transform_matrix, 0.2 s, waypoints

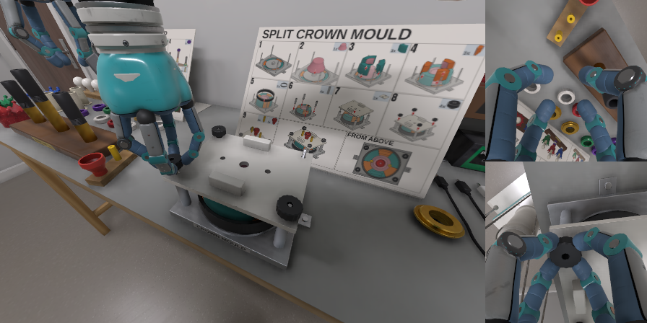R 344 100 114, -1 0 -100, 22 -98 0, 21, tips 0 -18 123, 17 0 123, 0 17 123, -17 0 123. L 508 308 218, 0 -1 -100, -95 32 0, 35, tips 0 24 123, 24 0 123, 0 -24 123, -24 0 123. Base. Head 0 38. Camera 163 0 252, 78 0 -62, 0 -100 0
right matrix: 0.976 0.218 -0.005 0.344 0.218 -0.976 -0.002 0.100 -0.005 0.001 -1.000 0.114; gripper: 0.021; thumb: 0.000 -0.018 0.123; index: 0.017 0.000 0.123; middle: 0.000 0.017 0.123; ring: -0.017 0.000 0.123
left matrix: -0.322 -0.947 -0.004 0.508 -0.947 0.322 -0.007 0.308 0.008 0.001 -1.000 0.218; gripper: 0.035; thumb: 0.000 0.024 0.123; index: 0.024 0.000 0.123; middle: 0.000 -0.024 0.123; ring: -0.024 0.000 0.123
base: 0.000 0.000 0.000
head: 0.002 0.667

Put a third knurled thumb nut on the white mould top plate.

right matrix: 0.976 0.218 -0.005 0.344 0.218 -0.976 -0.002 0.100 -0.006 0.001 -1.000 0.110; gripper: 0.007; thumb: 0.000 -0.002 0.115; index: -0.006 0.001 0.110; middle: 0.000 -0.007 0.109; ring: 0.007 0.001 0.108
left matrix: -0.322 -0.947 -0.003 0.507 -0.947 0.322 -0.007 0.308 0.008 0.001 -1.000 0.218; index: 0.025 0.000 0.123; middle: 0.000 -0.025 0.123
